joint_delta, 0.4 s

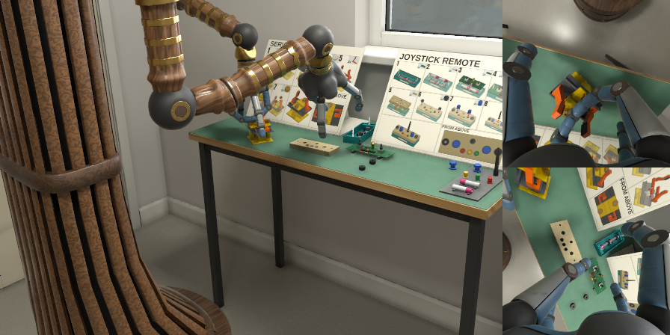R joints 20 -6 -6 115 27 -83 44, 615 -232 152, 51 36 -79, 57 -82 0, 75, tips 0 0 179, 95 1 179, 0 95 179, -94 0 179. L joints 28 67 -119 94 62 -65 53, 564 47 59, 0 0 -100, -91 42 0, 0, tips 0 5 157, 119 0 175, -1 -8 157, -119 0 175. Torso joints 490. Base. Camera -637 -1315 629, 61 70 -37, 74 -67 -6

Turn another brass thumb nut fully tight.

R500502500502499496503499t500500500i500500500m500499501r500500500 L482518471489515535364500t500486492i496500502m501521485r503500501 T497 B500500500
